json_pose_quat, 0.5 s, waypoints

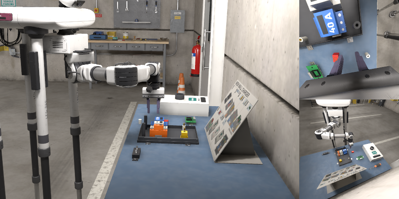R 563 167 87, 1 1 -100, -97 -24 -1, 37. Base. Camera 1006 -1517 584, -26 94 -24, 96 27 1
{"arm": {"position": [0.563, 0.167, 0.087], "rotation": [0.005, -0.787, 0.616, -0.002], "gripper": 0.037}, "base": [0.000, 0.000, 0.000]}

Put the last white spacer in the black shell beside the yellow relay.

{"arm": {"position": [0.484, 0.193, 0.055], "rotation": [0.003, -0.793, 0.609, 0.004], "gripper": 0.040}}
